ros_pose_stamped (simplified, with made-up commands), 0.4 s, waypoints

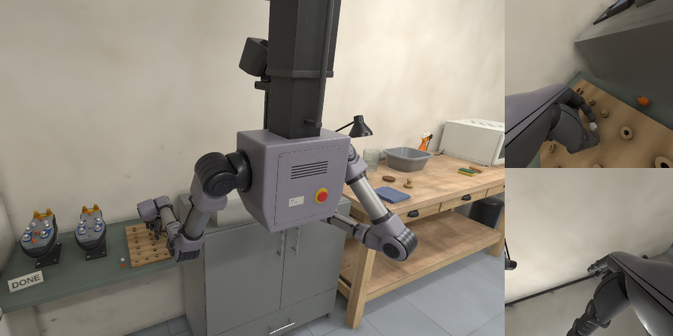R 237 -423 385, 2 -73 68, 82 40 41, 96, tips 15 -12 123, 26 105 124, 5 106 125, -16 106 122, -40 102 103. L 587 312 25, 0 0 -100, -95 32 0, 11, tips 15 -28 125, 22 -64 126, 5 -44 74, -11 -40 66, -27 -38 59. Base. Camera -663 490 813, 83 -45 -34, -47 -88 3
right_pose: {position: {x: 0.2367, y: -0.4227, z: 0.3848}, orientation: {x: 0.349, y: 0.191, z: -0.420, w: 0.816}}
right_gripper: {position: 0.0960}
right_thumb: {thumb_x: 0.0150, thumb_y: -0.0121, thumb_z: 0.1231}
right_index: {index_x: 0.0259, index_y: 0.1054, index_z: 0.1244}
right_middle: {middle_x: 0.0050, middle_y: 0.1063, middle_z: 0.1253}
right_ring: {ring_x: -0.0161, ring_y: 0.1062, ring_z: 0.1217}
right_little: {little_x: -0.0397, little_y: 0.1020, little_z: 0.1032}
left_pose: {position: {x: 0.5869, y: 0.3119, z: 0.0251}, orientation: {x: 0.584, y: -0.812, z: 0.001, w: 0.001}}
left_gripper: {position: 0.0108}
left_thumb: {thumb_x: 0.0152, thumb_y: -0.0281, thumb_z: 0.1247}
left_index: {index_x: 0.0220, index_y: -0.0641, index_z: 0.1257}
left_middle: {middle_x: 0.0050, middle_y: -0.0437, middle_z: 0.0741}
left_ring: {ring_x: -0.0113, ring_y: -0.0401, ring_z: 0.0657}
left_little: {little_x: -0.0271, little_y: -0.0378, little_z: 0.0591}
base: {forward: 0.0000, left: 0.0000, turn_left: 0.000}

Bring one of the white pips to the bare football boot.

right_pose: {position: {x: 0.2367, y: -0.4229, z: 0.3852}, orientation: {x: 0.349, y: 0.191, z: -0.420, w: 0.816}}
left_pose: {position: {x: 0.5871, y: 0.3121, z: 0.0247}, orientation: {x: 0.584, y: -0.812, z: 0.001, w: 0.001}}
left_gripper: {position: 0.0000}
left_thumb: {thumb_x: 0.0152, thumb_y: -0.0380, thumb_z: 0.1244}
left_index: {index_x: 0.0216, index_y: -0.0544, index_z: 0.1257}
left_middle: {middle_x: 0.0050, middle_y: -0.0437, middle_z: 0.0742}
left_ring: {ring_x: -0.0113, ring_y: -0.0401, ring_z: 0.0658}
left_little: {little_x: -0.0274, little_y: -0.0379, little_z: 0.0584}
base: {forward: 0.0001, left: 0.0002, turn_left: 0.000}
